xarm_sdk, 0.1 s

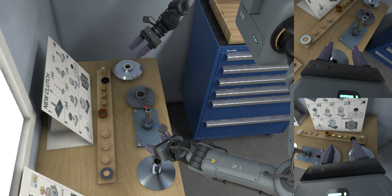R 449 -265 200, 77 29 -57, 35 -94 0, 58. L 403 193 138, 37 -64 -67, -87 -50 -1, 62. Base. Camera 526 782 1073, -9 -65 -75, -99 10 3
right.set_servo_cartesian([449.4, -264.8, 200.2, 179.6, -55.1, 20.9])
right.set_gripper_position(524)
left.set_servo_cartesian([403.2, 193.3, 138.0, -179.1, -47.8, -60.9])
left.set_gripper_position(557)
base.move(0.0, 0.0, 0.0)

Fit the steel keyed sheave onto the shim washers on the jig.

right.set_servo_cartesian([449.9, -264.9, 200.5, 179.7, -55.1, 20.8])
left.set_servo_cartesian([402.0, 230.8, 119.4, -180.1, -45.4, -63.7])
